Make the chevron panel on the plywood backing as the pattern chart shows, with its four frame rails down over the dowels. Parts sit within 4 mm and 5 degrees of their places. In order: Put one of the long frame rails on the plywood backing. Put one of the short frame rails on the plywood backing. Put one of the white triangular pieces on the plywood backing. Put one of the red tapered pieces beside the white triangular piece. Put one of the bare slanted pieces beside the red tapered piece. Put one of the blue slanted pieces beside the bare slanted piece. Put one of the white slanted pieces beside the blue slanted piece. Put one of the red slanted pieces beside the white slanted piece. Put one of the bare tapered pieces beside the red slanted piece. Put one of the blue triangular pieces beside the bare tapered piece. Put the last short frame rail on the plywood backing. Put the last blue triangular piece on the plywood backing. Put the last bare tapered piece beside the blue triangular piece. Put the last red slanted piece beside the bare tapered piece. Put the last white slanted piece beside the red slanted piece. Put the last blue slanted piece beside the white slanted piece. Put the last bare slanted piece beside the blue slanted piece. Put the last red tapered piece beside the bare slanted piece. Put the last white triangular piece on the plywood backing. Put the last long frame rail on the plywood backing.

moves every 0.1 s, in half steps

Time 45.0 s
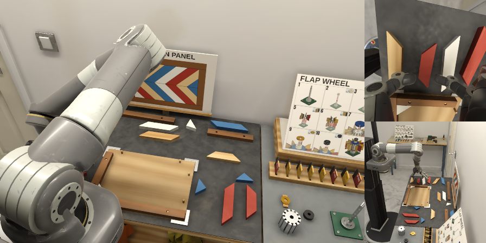C543 R400724422501600506512494599040t500467658i530625657m500530660r470624657e478595413

R491524506502514502500
R498514502
R500506500
hold
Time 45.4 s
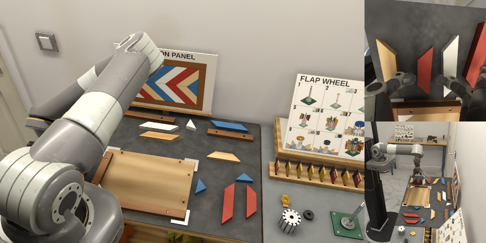C543 R399728423501600507518493598040t500467658i530625657m500530660r470624657e477599414

hold
R500512500t500505500m500496500
R500522500m500495500
R498516500t500505499
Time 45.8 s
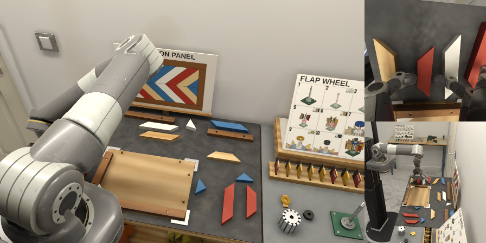C543 R399730423501600507518493598035t500470658i530625657m500528660r470624657e476601414

Rt500504500m500495501
R502500498m500495500
Rm500495500
Rt500503500m500495500
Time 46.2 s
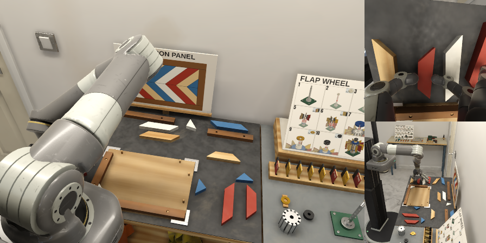C543 R399731423501600507518493598027t500473658i530625657m500523661r470624657e476601415

R500500500t500500499i500498501m500497499r500499501
Ri500495504m500497498r500495505
Ri500493506r500493506
R500496500t500502499i500494505m500496498r500494505
R500476500i500493505
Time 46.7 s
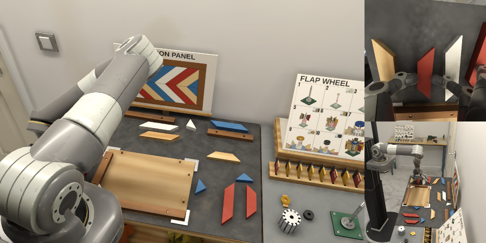C543 R399731423501600507518493598027t500472658i530619662m500522660r470616664e476601414

R505454497500502500500i500493505
R530442487498512500500
R560442477498526500500
R585462469498544500500i500498502r500503498e586474455
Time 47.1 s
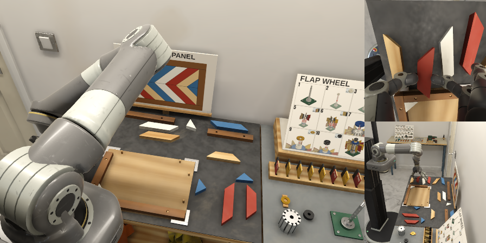C543 R406719420501600506528494596027t500472658i530612667m500522660r470614666e484591410

R602484462496558501500
R606498459494564501500
R604504459496562501500
R592508464498552500500
